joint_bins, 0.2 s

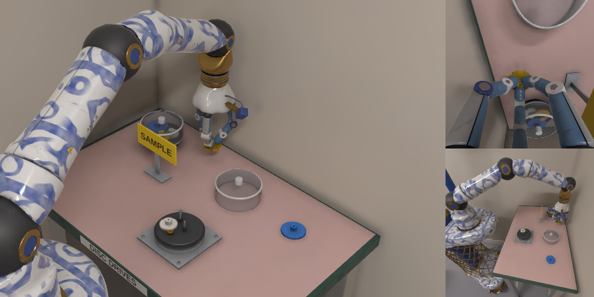R joints -14 61 -13 54 13 66 -135, 674 94 62, 0 0 -100, -74 67 1, 7, tips 0 -11 146, 10 6 146, -10 6 146. Torso joints 522. Base. Camera -305 -636 939, 65 47 -59, 60 -80 3

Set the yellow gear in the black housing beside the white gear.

128 112 129 143 125 128 122 0 128 128 128 128 128 128 128 128 128 128 128 128 128
